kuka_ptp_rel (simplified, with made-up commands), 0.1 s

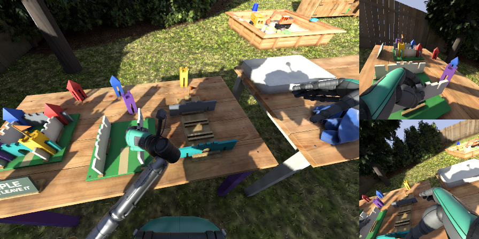R joints -36 57 56 123 110 -55 28, 417 -337 300, 14 81 -57, 98 -18 -1, 96, tips 15 -12 123, 21 106 124, 4 106 125, -13 107 122, -28 104 102. L joints 10 7 -39 110 -58 -100 134, 478 161 92, 75 13 -64, 8 -99 -11, 3, tips 17 -40 123, 22 -60 123, 4 -57 121, -12 -68 122, -28 -70 110. Torso joints 224. Base. Head 0 41. Camera 147 0 550, 64 0 -77, 0 -100 0

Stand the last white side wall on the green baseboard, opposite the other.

L: PTP_REL {A1 -0.36, A2 0.62, A3 -0.20, A4 -0.37, A5 -0.26, A6 0.88, A7 0.84}
L: GRIP(0.0)
